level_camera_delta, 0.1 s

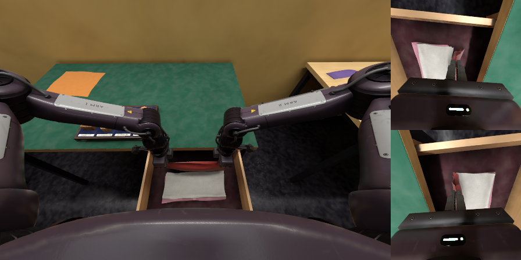R 120 609 251, 0 100 0, 1 0 -100, 3. L -138 609 247, 0 100 0, -1 0 100, 3. Base. Head 0 54. Camera 1389, 0 82 58, 100 0 0

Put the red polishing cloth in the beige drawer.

R500509487500500500502 L500509488500500500502 B500500500 E499500
